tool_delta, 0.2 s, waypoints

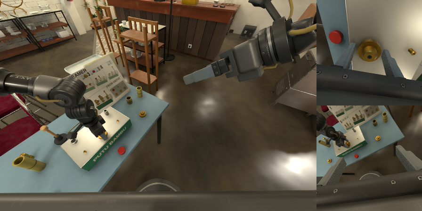R 115 168 256, -58 68 44, 71 16 69, 110. L -294 539 263, 0 100 0, -71 -1 70, 58. Base. Camera 649, 0 76 65, 100 0 0

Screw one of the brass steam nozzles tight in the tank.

R500500500 L501499500500500464500 B500500500
